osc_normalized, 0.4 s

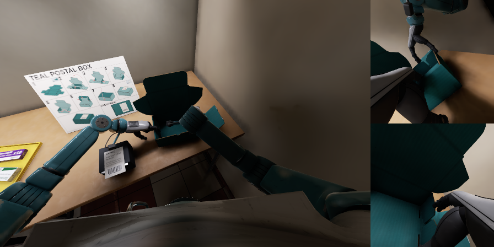R 474 -81 928, 9 -3 -100, 95 -31 10, 96, tips 15 -7 124, 21 107 123, 4 108 124. L 459 132 875, 9 -29 -95, -26 92 -30, 38, tips 15 -12 125, 15 -91 124, 7 -39 68. Base. Head -6 54. Camera 119 -8 1416, 59 -6 -81, -10 -99 0

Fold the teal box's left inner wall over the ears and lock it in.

[-0.011, -0.004, -0.063, 0.004, 0.018, -0.003, -1.00, 0.008, -0.003, -0.003, 0.000, 0.000, 0.000, 0.000, 0.000, 0.000, 0.004, -0.006, 0.000, 0.000, 0.000, 0.000, 0.54, 0.000, 0.000, 0.000, 0.000, 0.000, 0.000, 0.000, 0.000, 0.000, 0.000, 0.000, 0.000, 0.000, 0.000]
